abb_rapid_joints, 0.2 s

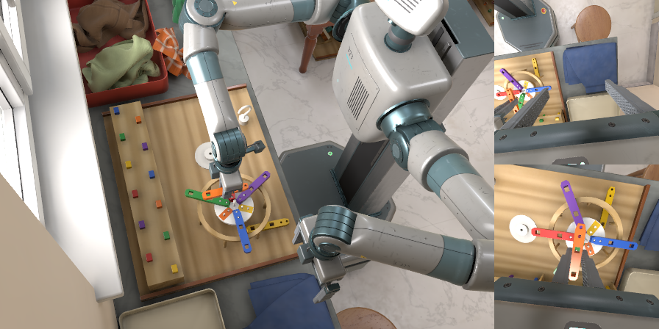R joints 101 0 -104 95 -80 76 -87, 514 124 169, 0 0 -100, 1 100 0, 21. L joints -5 120 15 121 121 -82 34, 417 442 366, 0 0 -100, 0 100 0, 128. Torso joints 655. Base. Camera 717 677 1465, -20 -42 -89, -95 29 7
T_ROB_R: MoveAbsJ [100.6,-0.2,-103.5,94.6,-80.2,76.0,-87.0], vmax, fine, tool0;
T_ROB_R: g_MoveTo 21.0;
T_ROB_L: MoveAbsJ [-4.7,120.3,15.3,120.9,120.6,-82.4,34.3], vmax, fine, tool0;
T_ROB_L: g_MoveTo 128.0;
Set_torso [654.7];
Set_base [0.0,0.0,0.0];

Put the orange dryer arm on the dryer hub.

T_ROB_R: MoveAbsJ [98.8,-5.1,-101.7,84.0,-80.2,78.6,-110.4], vmax, fine, tool0;
T_ROB_R: g_MoveTo 0.0;
